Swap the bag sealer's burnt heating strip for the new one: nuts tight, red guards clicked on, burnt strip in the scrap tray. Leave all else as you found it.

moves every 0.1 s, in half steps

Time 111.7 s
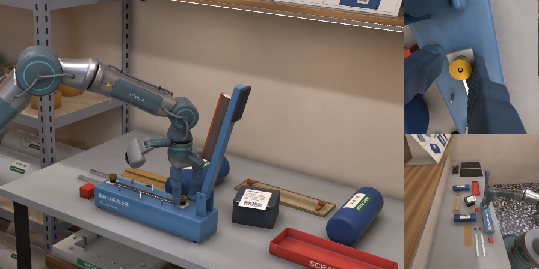C520 R495694640499600501410499456032e409597618

R494498504500548500500
R489498509498590500500
R493496514498612500500
R499496514500616500500
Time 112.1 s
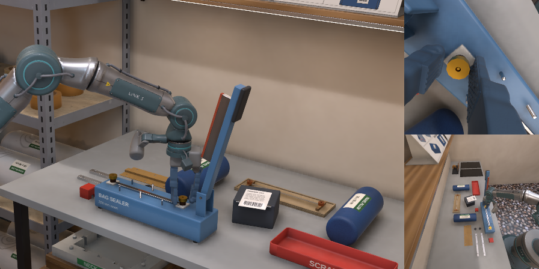C520 R494694642499600500400499508032e409597619

R503496512502618498500
R505498510500618498500
R509498509500616500500
R512498507500616500500
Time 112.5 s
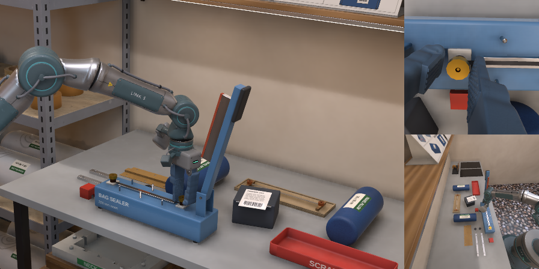C520 R496694645499600500441500581032e410598620

R512496505500616498500
R512496503500616498500
R512496497500616498500
R513496493500616498500
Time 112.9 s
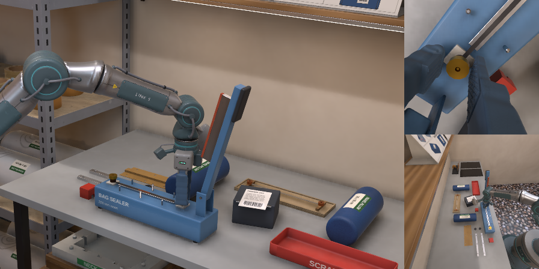C520 R499694645499600500522501597032e412601621

R511496491500616498500
R509498489500612498500
R503498488500586500500
R497496492500554500468
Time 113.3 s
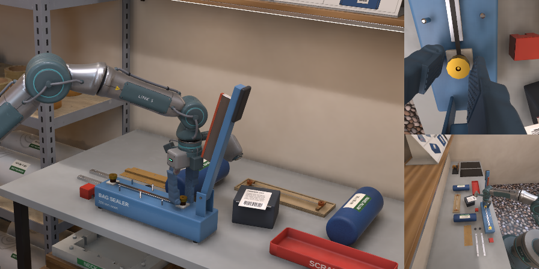C520 R501694643499600500584501554032e414602620

R496496496500526498500
hold
hold
R500496500500492500500
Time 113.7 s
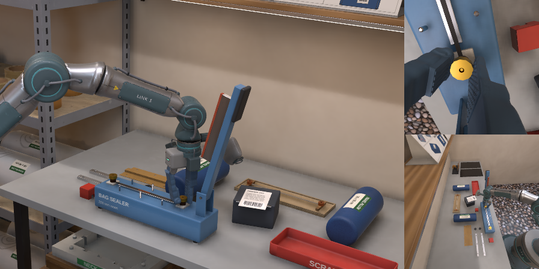C520 R501694643499600500590500544022e413601620

R498496504500456500500
R494496506500416500500
R491496507500394500500
R490496505500390500500
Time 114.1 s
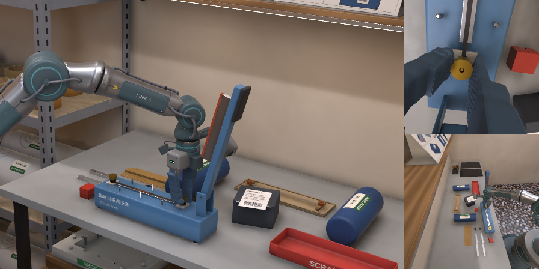C520 R500694644499600500558500582022e412601620

R488496503500392500500
R488496501500392500500
R488496499500394500500
R488496497500394500500
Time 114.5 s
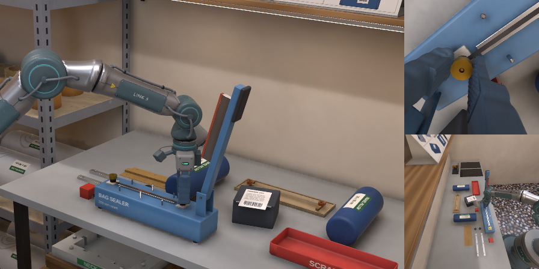C520 R498694644499600500483500598022e411599620

R488496495500392500500
R488496493500392500500
R489496491500392502500
R491496489498394502500
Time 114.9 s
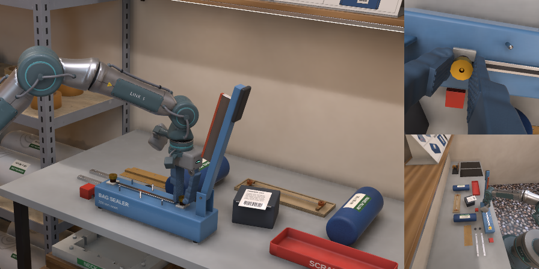C520 R496694643500600501418500557022e409597619

R493496489498394502500
R495496488498394502500
R497496488498392500500
R499496488498400502500
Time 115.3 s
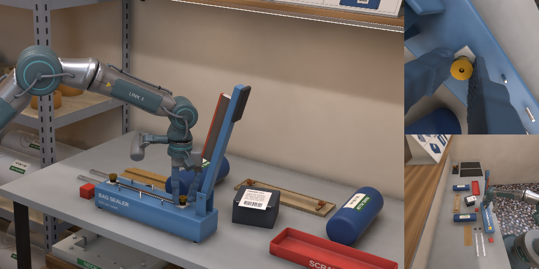C520 R495694641499600501402500483022e409597618

R499496492500436500500
hold
hold
hold
R496496498498500500500
